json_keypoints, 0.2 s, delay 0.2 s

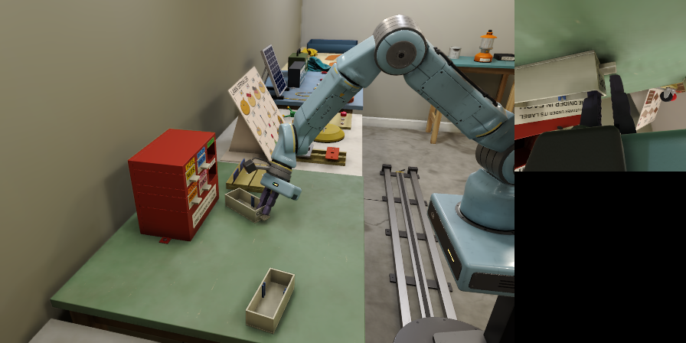R 648 101 33, 34 46 -82, -80 60 0, 11. Base. Camera 522 917 552, 15 -88 -45, -99 -16 -1
{"arm": {"points": [606.5, 45.9, 131.7, 660.3, 91.5, 33.3, 635.5, 110.2, 33.4]}, "base": [0.0, 0.0, 0.000]}

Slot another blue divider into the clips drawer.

{"arm": {"points": [607.1, 45.9, 134.3, 662.0, 90.5, 35.9, 634.8, 111.0, 35.9]}}
